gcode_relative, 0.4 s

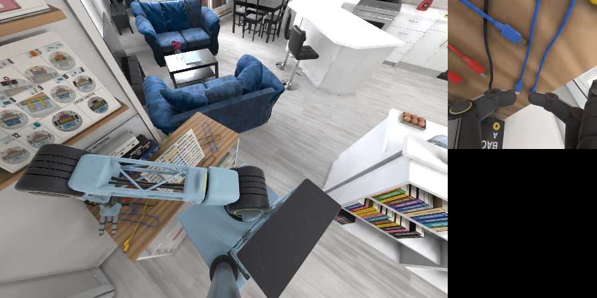R 583 565 880, 16 33 -93, -80 59 8, 18, tips 0 -22 158, 30 122 160, 0 19 160, -30 122 160. Base. Camera -6 158 1899, 41 -35 -84, -65 -76 0

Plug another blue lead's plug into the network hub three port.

G91 G1 X6.5 Y12.7 Z-2.8 A1.1 B-1.9 C-6.9 S17.7
